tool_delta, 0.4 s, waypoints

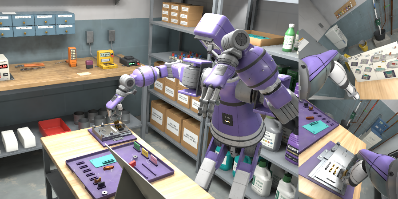R -157 757 1693, 12 99 7, -85 14 -50, 12, tips 17 27 124, 17 64 125, 6 45 63, -10 43 56. L 207 380 969, 0 100 0, 57 0 82, 96, tips 15 12 123, 21 -106 124, 4 -106 125, -13 -107 122. Base. Camera 834, 1 35 94, 100 -4 0

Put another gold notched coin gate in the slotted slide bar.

R498502503500500506488t502522493i502480493r500500500 L500500500 B500500500
